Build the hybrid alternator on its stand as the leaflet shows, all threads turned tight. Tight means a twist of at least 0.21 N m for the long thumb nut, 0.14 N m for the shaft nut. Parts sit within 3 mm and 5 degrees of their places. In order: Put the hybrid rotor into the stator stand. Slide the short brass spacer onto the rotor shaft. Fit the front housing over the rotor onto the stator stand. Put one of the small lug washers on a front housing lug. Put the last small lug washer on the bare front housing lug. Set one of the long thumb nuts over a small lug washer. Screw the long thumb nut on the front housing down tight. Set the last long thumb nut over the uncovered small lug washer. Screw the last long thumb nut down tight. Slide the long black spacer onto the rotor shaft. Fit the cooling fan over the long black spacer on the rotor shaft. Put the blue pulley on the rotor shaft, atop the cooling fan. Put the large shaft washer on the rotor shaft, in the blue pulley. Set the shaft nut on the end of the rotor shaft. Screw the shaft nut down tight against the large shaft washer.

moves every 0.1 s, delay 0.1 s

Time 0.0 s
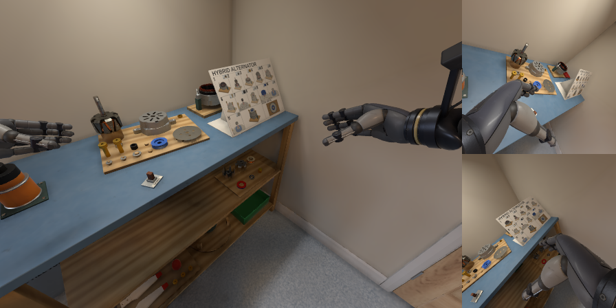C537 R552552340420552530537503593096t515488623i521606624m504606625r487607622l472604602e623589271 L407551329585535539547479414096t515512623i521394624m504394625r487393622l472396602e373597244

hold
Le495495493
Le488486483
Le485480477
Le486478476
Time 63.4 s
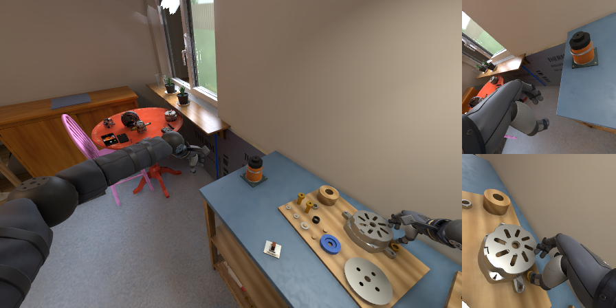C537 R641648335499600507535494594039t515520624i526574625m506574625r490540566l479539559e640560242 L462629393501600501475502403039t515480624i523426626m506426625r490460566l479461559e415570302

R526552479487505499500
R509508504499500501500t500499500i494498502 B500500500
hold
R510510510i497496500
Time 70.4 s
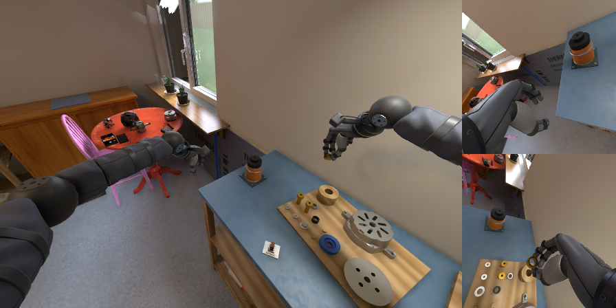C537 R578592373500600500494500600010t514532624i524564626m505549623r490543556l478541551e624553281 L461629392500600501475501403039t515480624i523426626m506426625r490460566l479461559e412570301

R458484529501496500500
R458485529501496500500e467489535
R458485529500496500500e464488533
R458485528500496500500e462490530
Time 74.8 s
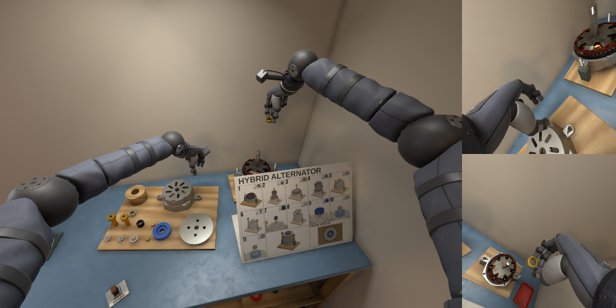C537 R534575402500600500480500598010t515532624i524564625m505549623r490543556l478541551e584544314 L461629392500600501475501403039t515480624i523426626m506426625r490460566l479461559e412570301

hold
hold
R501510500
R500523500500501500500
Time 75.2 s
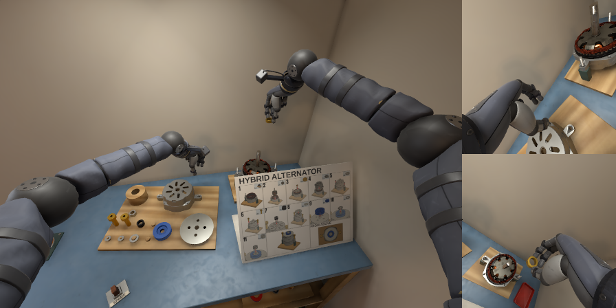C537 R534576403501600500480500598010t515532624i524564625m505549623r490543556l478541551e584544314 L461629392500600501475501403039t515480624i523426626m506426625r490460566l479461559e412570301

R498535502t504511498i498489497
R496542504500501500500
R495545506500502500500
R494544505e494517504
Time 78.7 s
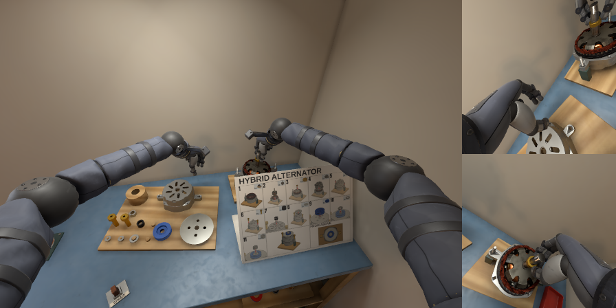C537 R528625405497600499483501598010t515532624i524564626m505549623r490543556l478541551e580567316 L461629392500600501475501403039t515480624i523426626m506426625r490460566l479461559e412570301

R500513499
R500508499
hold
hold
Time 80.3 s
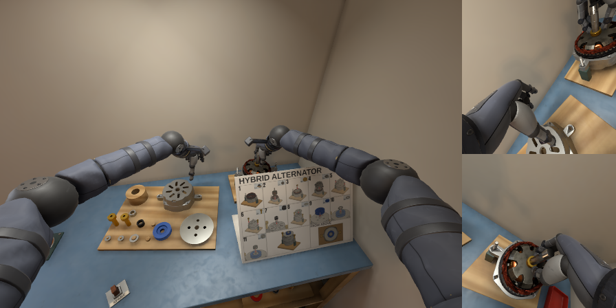C537 R528631406497600499483501599010t515532624i524564626m505549623r490543556l478541551e579570316 L461629392500600501475501403070t515512623i515397625m506456575r490460566l479461559e412570301

Rt500498500i500502500m500502500 Lt500485501i500511500
Rt500497500i500503500m500503500 Lt500488500
Rt500497500i500504500m500505501 Lt500489500i500507499
Rt500493500i500507499m500513501r500499502l500499501 Lt500487500i500511500
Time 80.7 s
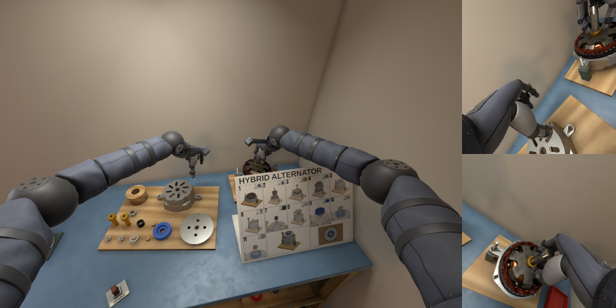C537 R528631406497600499483501599014t515530624i524566626m505551623r490543556l478541551e579570316 L461629392500600501475501403046t515495625i515410626m507456575r490460566l479461559e412570301

Rt500492500i500507500m500519502r500500504l501498505 Lt500489500i500512500
Ri499504499r500499504l500499504 Lt500502500i500507500
Ri499501500m501510501r500497504l500499503 Lt501492499i501509499m500500499r500499499l500499499
Rr500497504l500499505 Lt500500499i500503500r500499500l500499500
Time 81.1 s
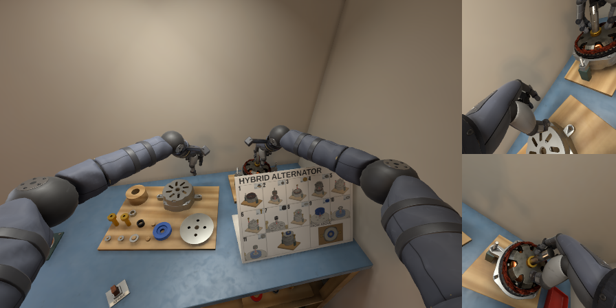C537 R528631406497600499483501598034t515522624i524573626m506568625r490543559l478540554e579570316 L461629392500600501475501403029t515483625i515422625m507456575r490460566l479461559e412570301

Rr500499504 Lt500497500i500503500
Rr500500504l501500504 Lt500493499i500509499
Rm500501500r500500502 Lt501480496i502521495m500500497r500500497l501500498
Rr500500502 Lt500496500i500504500m500501500r500501500l501501500
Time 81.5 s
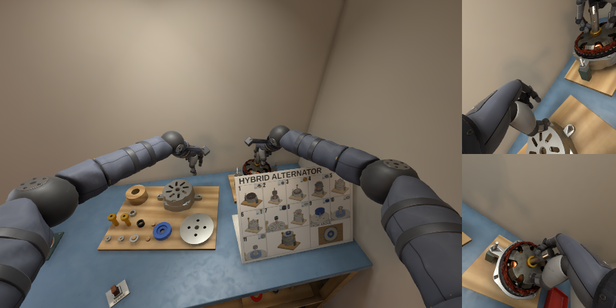C537 R528631406497600499483501599037t515521624i523573625m506572625r490540564l478539559e579570316 L461629392500600501475501403023t515480624i515427625m507456574r490459566l478460559e412570301

R500495500 Lt499506501i499492501
R500487500 Lt499512502m500500502
R500478500 Ll500500501
R500473499
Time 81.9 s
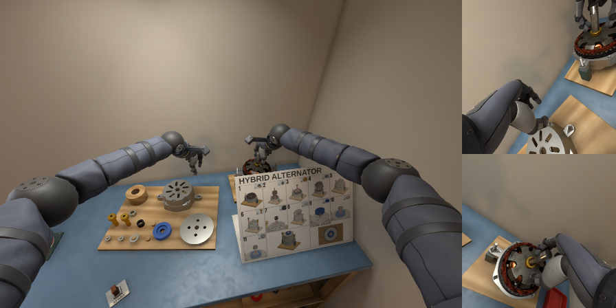C537 R528628406497600499483501598037t515521624i523573625m506573625r490540566l479539560e579569316 L461629392500600501475501403020t515478624i515429625m507457574r491460565l479461559e412570301

R500469499
R500468499
R494474498500502500500e500485500 L495500499500500499500
R482486495500504501500e493490503 L486500497501499498500
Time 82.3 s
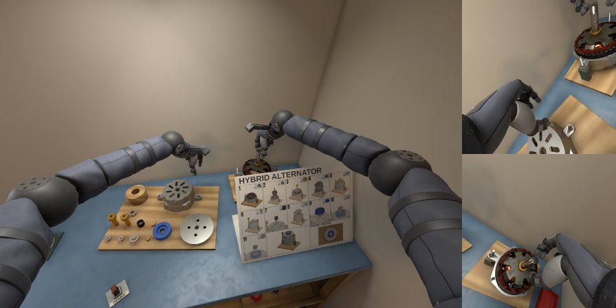C537 R528615405497600499483500599037t515521624i523573625m506573625r490540566l479539560e581563316 L461629392500600501475501403023t515480624i515427625m507456574r490460566l479461560e412570301

R468497491500506502500e487494505 L475501495503499496500
R457507487500508502500e481500506 L465502493503499495500
R450510486500509502500 L461502493503498494500
R449513485500509502500 L461502493503498494500
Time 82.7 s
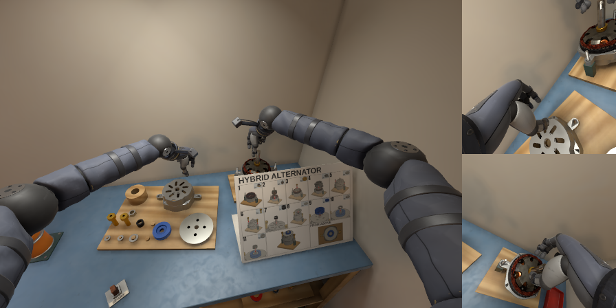C537 R516612402494600500492500600037t515521624i523573625m506573625r490540566l479539560e575560318 L452628390505600504476505403023t515480624i515427625m507456574r490460566l479461560e402571296

R451515484500509503500 L462503492503498494500e472503479
R452515485500509503500 L462502492504498494500
R452514486501509503500 L462503492504498494500
R452515485501509503500 L462503492503498493500
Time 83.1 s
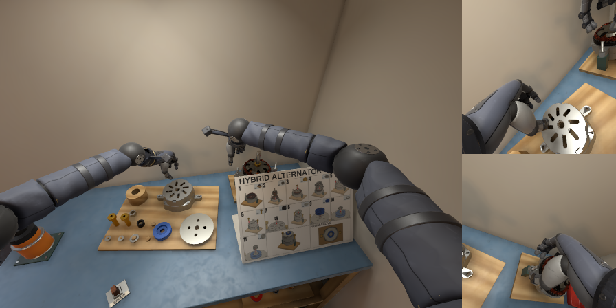C537 R494619395491600500506500600037t515521624i523573625m506573625r490540566l479539560e561563320 L435630387514598510480513403023t515480624i515427625m507456574r490460566l479461560e390573286

R458512487500509502500 L467503493503498493500
R468509490500508502500 L475502495503499495500
R481505495501505502500e481501498 L486501497502499497500
R494503498 L496500499
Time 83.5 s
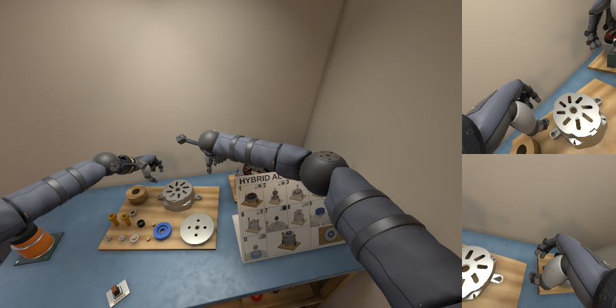C537 R476624389487599503519500598037t515521624i523573625m506573625r490540566l479539560e546568319 L421631384523596516484520403023t515480624i515427625m507456574r490460566l479461560e383577278

R501500500
hold
L500500500
Rt500499500i500502500m500499500
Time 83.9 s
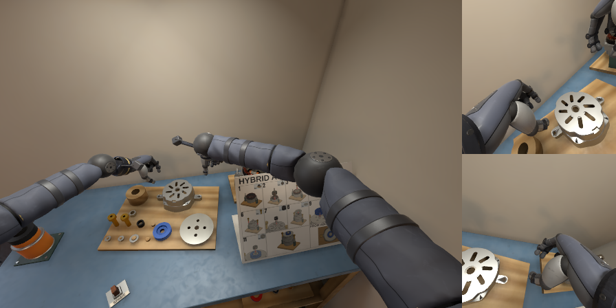C537 R473625389486599503521500598037t515521624i523573625m506573625r490540566l479539560e543568319 L419632384524596516485520403023t515480624i515427625m507456574r490460566l479461560e381577277

Rt500492502i499510502m499491496
Rt500481502i496521502m498478480
Rt500473500i493527499m499472461
Rt500475497i494522496m501481456
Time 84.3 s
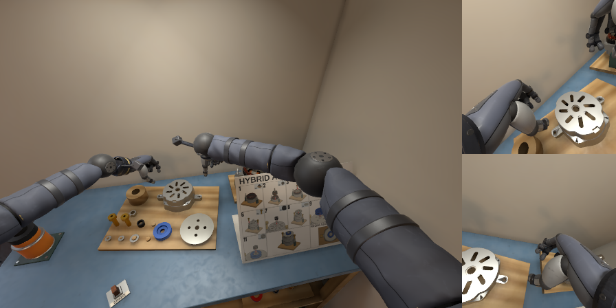C537 R473625389486599503521500598046t515513626i522584628m505563619r490540566l479539560e543568319 L420632384524596516485520403023t515480624i515427625m507456574r490460566l479461560e382577277

Ri495512496
Rm501498489
Rm500500496
hold
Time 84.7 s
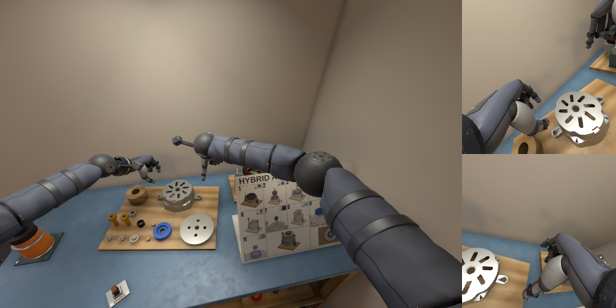C537 R473625389486599503521500598070t515489623i515603625m506543576r490540566l479539560e543567319 L420632384524596516485520403023t515480624i515427625m507456574r490460566l479461560e382577277

R500502500e500502500 L500502500e499500500
R500509499e500509500 L500509500e499507500
R500517500e500517500 L500516500e500516500
R500522501e499521500 L500522500e500521500
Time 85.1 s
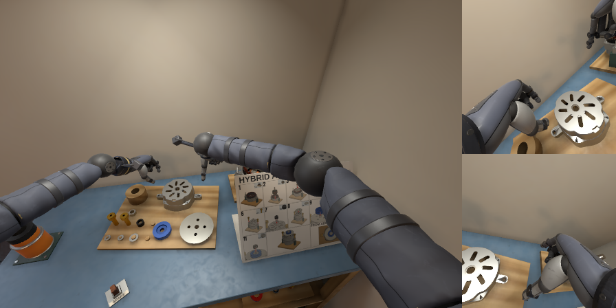C537 R473625388486599503520500598071t515488623i515603625m506544574r490540566l479539560e543567319 L419631384524596516485520403023t515480624i515427625m507456574r490460566l479461560e382576278

R500524500e499523500 L500524500e500523500
R500521499e500522500 L500522500e500522500
R500515499e500517500 L500515500e499517500
Re500508500 L501506499e499509500
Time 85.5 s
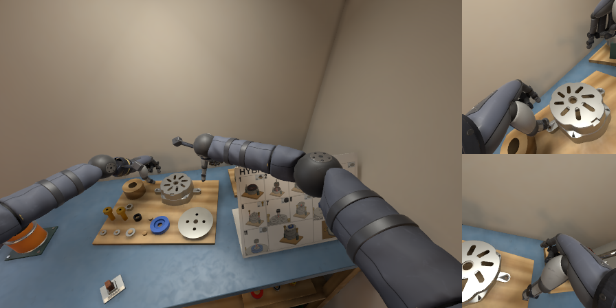C537 R473626388486599503521500598071t515488623i515603625m506544574r490540566l479539560e543568319 L419632384524596516485520403023t515480624i515427625m507456574r490460566l479461560e382577277

R501500500
hold
hold
hold
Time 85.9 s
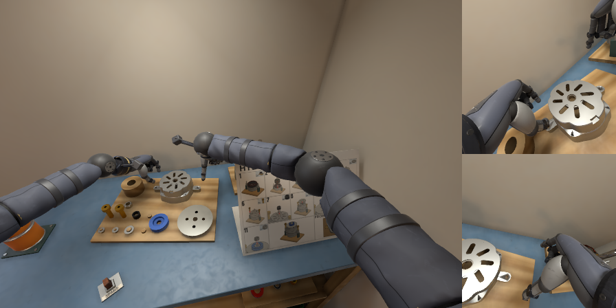C537 R473625388486599503520500598071t515488623i515603624m506544574r490540566l479539560e543567319 L420631384524596516485520403023t515480624i515427625m507456574r490460566l479461560e382576277

R493506498t500508502i500497501 L498502499
R484511495t500517502i500488501 L497503496
R477515491i500488501 L496504495
R475517489t500511500i500489500 L496505495
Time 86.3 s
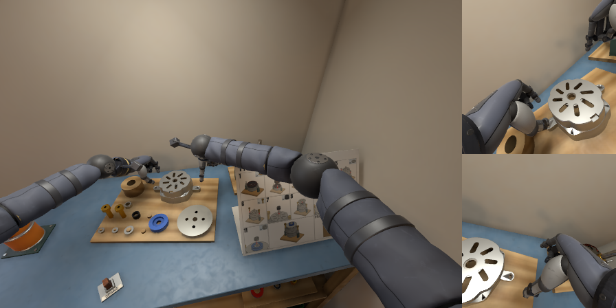C537 R470627387486599503520500598062t515495624i515599626m506544574r490540566l479539560e540569318 L419632383524596516485520403023t515480624i515427625m507456574r490460566l479461560e381577276

R479516491t500509499i500491499 L498505497
R485512493t500510500i500490500 L500504499
R493506497t500512500i500489500
Rt500501500i500499500
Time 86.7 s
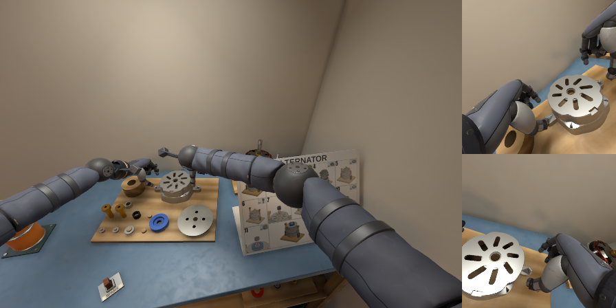C537 R461634384486599503521500598040t515510624i515584625m506544574r490540566l479539560e532573316 L418634382524596516485520403023t515480624i515427625m507456574r490460566l479461560e381577275

Rt500504499i500495499m500500499r500500499l500500499
Rt501500500i500496500m501500500r500501500l501500500
R500500499t500503500r500500501l501500500
R500507498t500504500i500496500m500500501r500500501 L500507499
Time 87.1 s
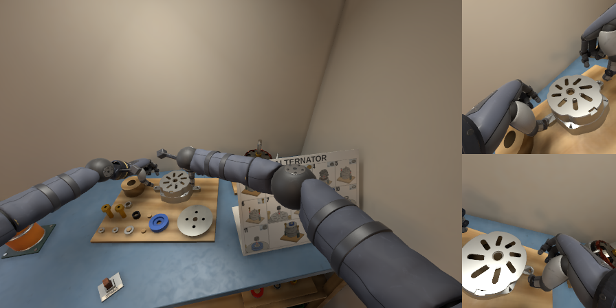C537 R461635383486599503520500598030t515516624i515578625m506544574r490540566l479539559e531573316 L418634382524596516485520403023t515480624i515427625m507456574r490460566l479461560e380578275

R500515496t500502500 L500516499500501500500
R499520496499500500500t500507499i500493499m500500499r500500498l500500499 L500522499
R499521498t500499500i499500500m500499500r500500499l499500500 L501522499
R500520499t500505500i500496500m500500499l500500499 L501520500
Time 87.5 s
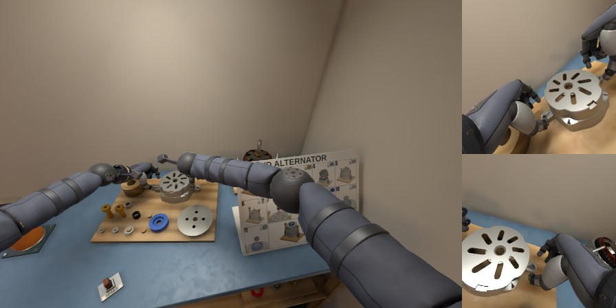C537 R460640382486599503521500598025t515519624i515573625m506544574r490540566l479539559e530576315 L418640381524596516484520403023t515480624i515427625m507456574r490460566l479461560e382581276

R500518499t500499500i500502500m500500501r500500501l500500501e496516494 L500518500
R500512499e497514495 L500512500
hold
R500500500
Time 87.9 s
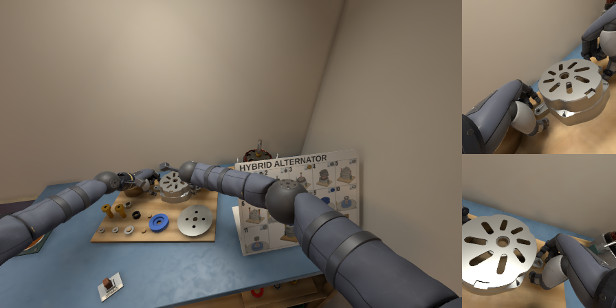C537 R460648382487599502521501598023t515521624i515572625m506543574r490540566l479539560e528582313 L418647381524596516484520403024t515480624i515427625m507456574r490460566l479461560e384584276

hold
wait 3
R500501501 Lt501500501
hold
hold
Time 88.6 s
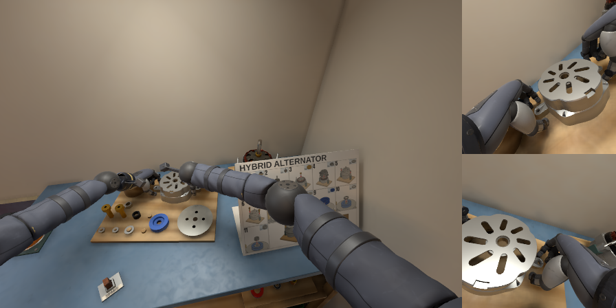C537 R460648382486599503521500598024t515520624i515573625m506543574r490540566l479539560e528582313 L418647381524596516484520403023t515480624i515427625m507456574r490460566l479461560e384584276

hold
Lt501501500
Rt500505500i500496500 Lt500494500i500504501
hold
Li500504500
Rt500503500i500497500 Lt500493499i500507499
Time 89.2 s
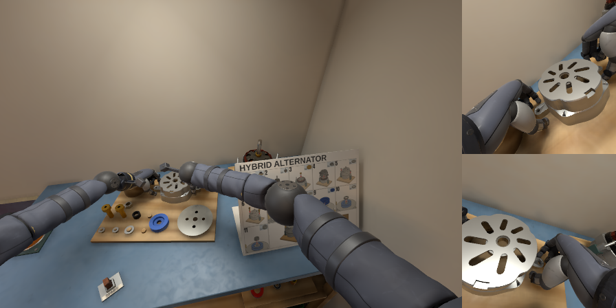C537 R460648382486599503521500598019t515523624i515571625m506543574r490540566l479539560e528582313 L418647381524596516484520403020t515478625i515429626m507456574r490460566l479461560e384584277

Rt500503500i500497500 Lt500493499i500507499
Ri500497500 Lt500493499i500505500
Rt500503500i500497500 Li500499500
Rt500503500i500497500 Lt500497500
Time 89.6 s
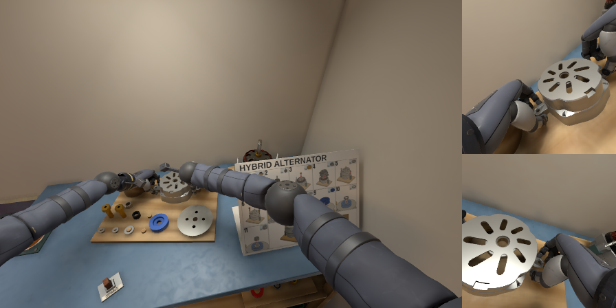C537 R460648382486599502521500598014t515526624i515568625m506543574r490540566l479539560e528582312 L418648381524596516484520403010t515471624i515435625m507456574r490460566l479461560e384585276

Rt500503500i500497500 Lt500493498i501509498l500500499
Rt500503500i500496500 Lt502479492i504524492m500500497r500499498l500500498
Rt500503500i500496500 Lt504467485i507535484r500500497l501500497
Rt500503500i500498500 Lt504466483i507535482m500500497
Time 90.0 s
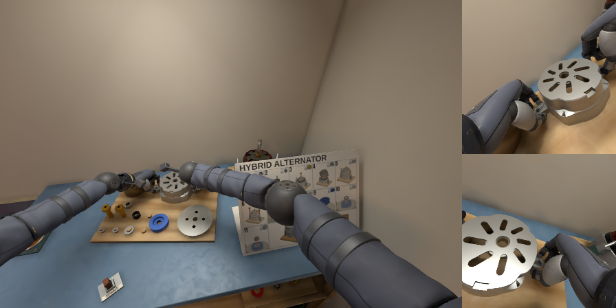C537 R460648382486599502521500598010t515529624i515565625m506543574r490540566l479539560e528582312 L418648381524596516484520403006t515468624i515437625m507456574r490460565l479461559e384585276

Rt500509498i501492498m500500499r500500499l500500499 Lt503466483i507535482m500500497r500500497l501500497
R501500500t502523491i504478491m500500497r500500497l500500497 Lm500500497r500500497
Rt504535484i506466483l501500497 Lm500500497l500500498
Rt505535483i506466482m500500497r500500497 Lm500500497r499500497l500500498
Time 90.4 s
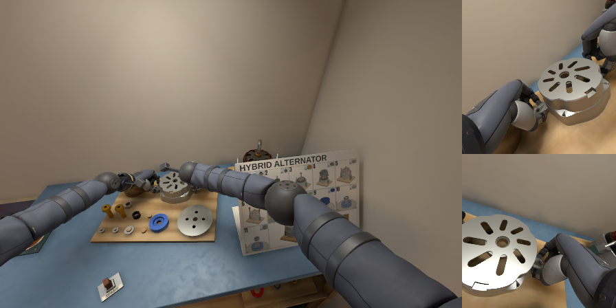C537 R460648382486599502520500598007t515531624i516562625m507543573r490540565l478539559e528582312 L418648381524596516484520403004t517466623i515437625m507456569r491460561l480461556e384585276

Rt506534483i506466482m500500497r500500497l501501497
Rm500500497 Lt502467484m500500497r500499497l500499498
Rm500500497r500500497
Rm500500497r500500497l500500498 Lm500500497r500499498l500499498
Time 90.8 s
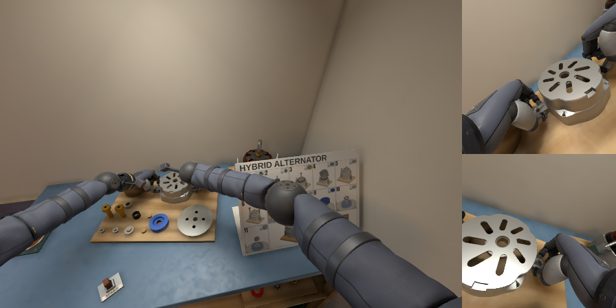C537 R460648382486599502520500598004t513533623i516561625m507544570r490540561l479540555e528582312 L418648381524596516484520403004t517466623i515437625m507456566r490460559l479461553e384585276

hold
Rt508534483m500500497r500501497l500500498
Lm499499499r500498499l500499499
Rm500500497l500501498
R501499499
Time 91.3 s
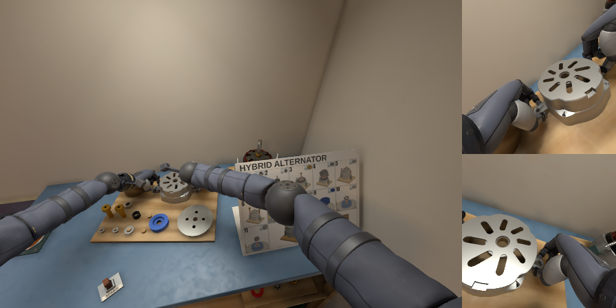C537 R460648382486599502520500598005t513533623i516561625m507544565r490541558l479540553e528582312 L418648381524596516484520403005t517466623i515437625m507456563r490459557l478460551e384585276

Rm500501498r499501499
hold
hold
R501493500t508534483i507467483r500502499l500501500 L500493499
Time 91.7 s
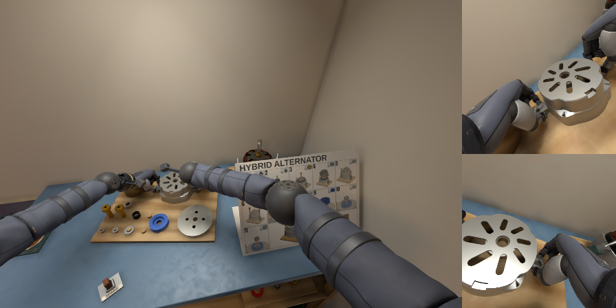C537 R461648382486599502520500598005t514533623i516561625m507545563r490542557l478541551e529582312 L418648381524596516484520403005t517466623i515437625m506455563r490458556l478459551e384585276

R501487500 L501487499
R501481500 L501481500
R502477500 L502477499t501467484i507536481r499499500l500499500e494487499
R504471500 L504470499e493484498
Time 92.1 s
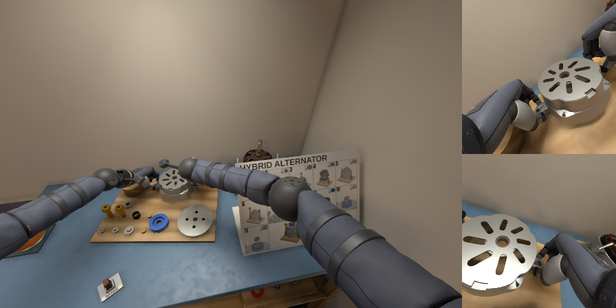C537 R461643381486599502520500598005t514533623i516561625m507545563r490543556l478542551e530580313 L419643381524596516485520403005t517466623i515437625m506455563r490458556l478459551e383583275

R507465501500500500500 L506464500e494483499
R511459503 L511459501501500500500e495481501
R516455504500499500500 L516455502501499500500
R521454505 L521455503500499500500
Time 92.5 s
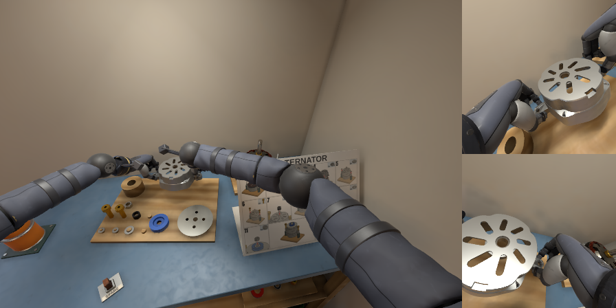C537 R464628383487599503520500598005t513533623i516561625m507545563r490543556l478542551e536574316 L422627382524596517485521403005t516466623i516437625m506455563r490457556l478458551e381575276

R526456506500499500500t509535483e526477507 L526456504500499500500
R531461508500498500500e529478506 L530460504500499500500
R534464509500498500500 L534464505500499500500
R537468510499498500500 L537469506500498500500
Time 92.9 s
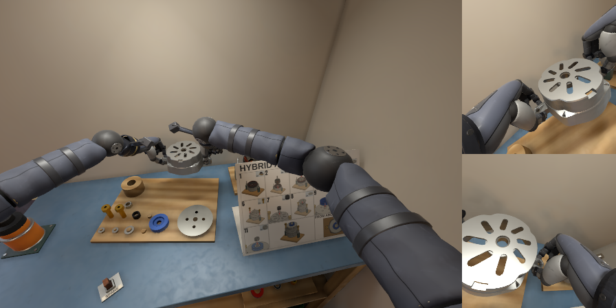C537 R476610386487599503517500599005t514533623i516561625m507545563r490543556l478542551e548564320 L434609385524596517488520403005t516466623i516437625m506455563r490457556l478458551e382567280

R540470511499497500500 L540472507500498500500e519486519
R543475511500497500500 L542476507500498500500e522485520
R544478512500498500500 L544478507501497500500
R545482512500498500500 L545482508501497500500
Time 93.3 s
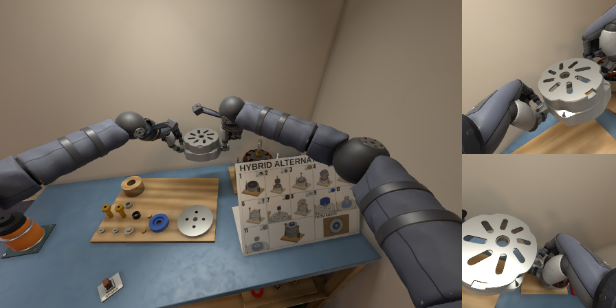C537 R494598391487599502513500599005t514533623i516561625m507545563r490543556l478542551e562559320 L451598388523596518491520402005t516466623i516437625m506455563r490457556l478458551e390562288

R545485512500498500500 L545486508500498500500
R546489512500497500500e529496494 L546489508500498500500
R546491513500497500500e527495491 L546490508501497500500
R547494513500498500500e524498492 L547493508501497500500
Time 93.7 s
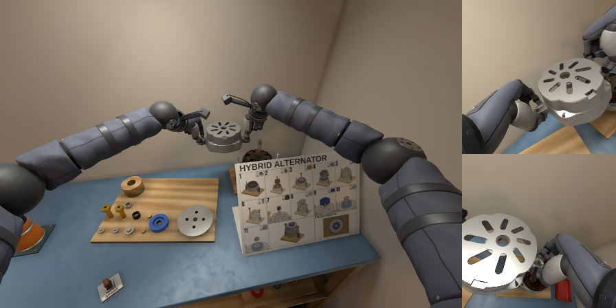C537 R514593398487599501508500600005t514533623i516561625m507545563r490543556l478542551e576558317 L472593393522596519496520402005t516466623i516437625m506455563r490457556l478458551e405559298

R547496512500498500500e522501492 L547496507500498500500
R546498512500497500500e520502492 L546499508500498500500
R544500512500497500500t510535482e517502492 L544502508501497500500
R538503510e512502495 L538503506
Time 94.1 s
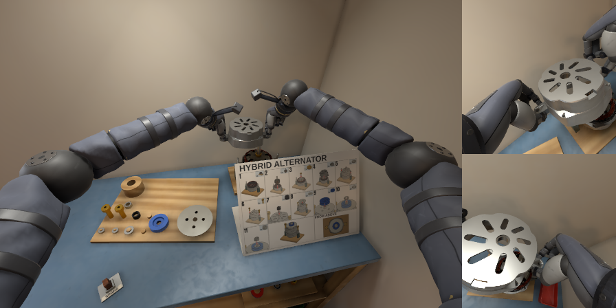C537 R534593404486599500503500600005t514533623i516561625m507545563r490543556l478542551e585558314 L492593397522596519500520402005t516466623i516437625m506455563r490457556l478458551e423557305

R530503508500499500500 L530503505501498500500
R520502505 L520503503
R512500503501500500500 L512502501
R505499500 L504500500500500500500
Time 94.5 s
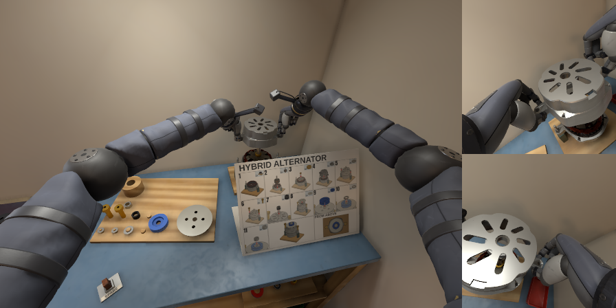C537 R546595407486599500501501600005t515533623i516561625m507545563r490543556l478542551e589559312 L504594400521596521503520402005t516466623i516437625m506455563r490457556l478458551e438558307

hold
L499498498
hold
R500499500 L500499498
R499505500500500500500 L500505499t501468484i507537480
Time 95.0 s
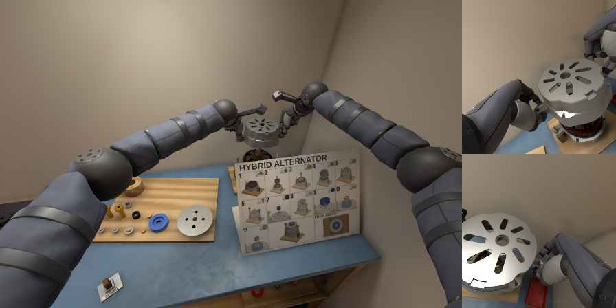C537 R547595408486599500501500600005t515533624i516561625m507545563r490543556l478542551e590559312 L505595400521596520503520402005t516466623i516437625m506455563r490457556l478458551e440558307

R499512501499499500500 L499513499500499500500
R499516501 L499517498e499505500
R499518501500499500500 L500518498500499500500
R499518501 L500517498500498500500
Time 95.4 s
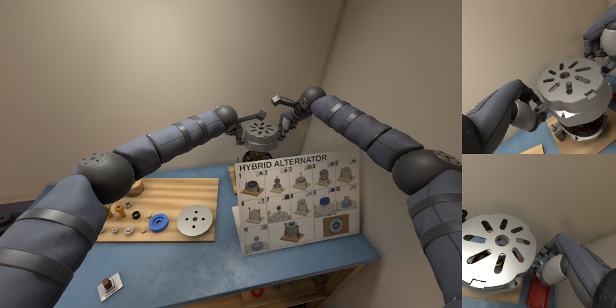C537 R547600408486599499500501600005t515533624i516561625m507545563r490543556l478542551e589561312 L505600400520596520504520402005t516466623i516437625m506455563r490457556l478458551e440560307

R500516501500499500500 L500517498
R500511500 L499512498
R499507500 L499508498
R499506499 L499505499
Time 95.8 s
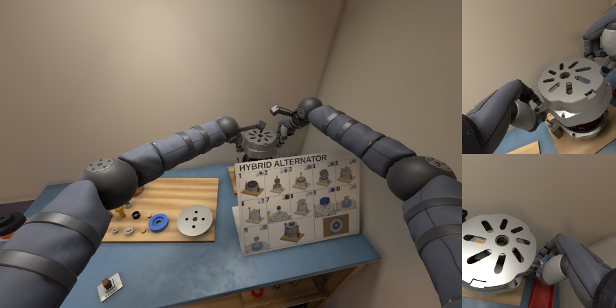C537 R547608409486599499497501600005t515533624i516561625m507545563r490543556l478542551e589565312 L505608400520596520506520402005t516466623i515437625m506455563r490457556l478458551e441564307

R500505499 L499505498
hold
R500499499
L499498499
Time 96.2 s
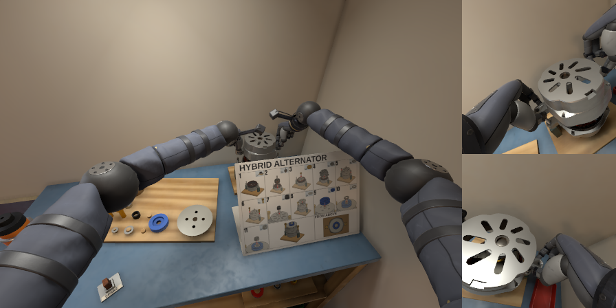C537 R547611409486599499497501600005t515533624i516561624m507545563r490543556l478542551e588567312 L505611400520596521506520402005t516466623i515437625m506455563r490457556l478458551e441565307

hold
R500498499
R500503499 L499503499
R500508499500501500500 L499508499
R500509499 L499509499
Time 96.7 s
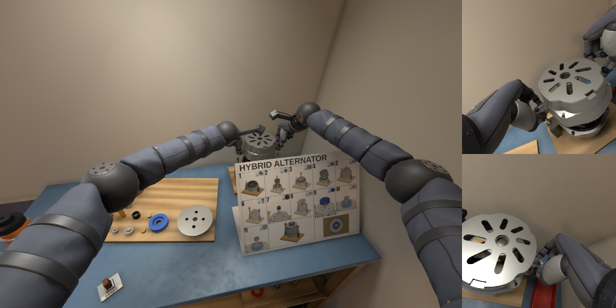C537 R547612409486599499497501600005t515533624i516561624m507545563r490543556l478542551e588567312 L505611400520596521506520402005t516466623i515437625m506455563r490457556l478458551e441566307

R500506499 L499507499
R500506499
L500506500t500469486
hold
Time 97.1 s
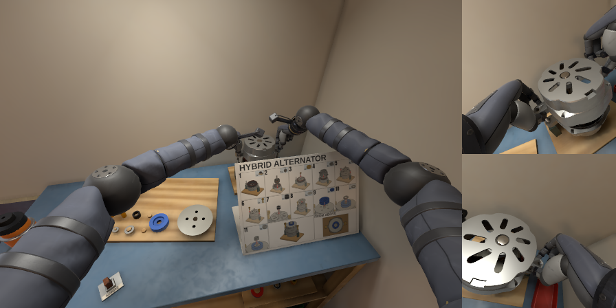C537 R547614410486599499498500600005t515533623i516561625m507545563r490543556l478542551e589568313 L505614401520596521506520402005t516466623i516437625m506455563r490457556l478458551e442568308

hold
R499497498 L499498497t501467484
R499499498t510536482i507468484 L499500496
R499502500 L499503498
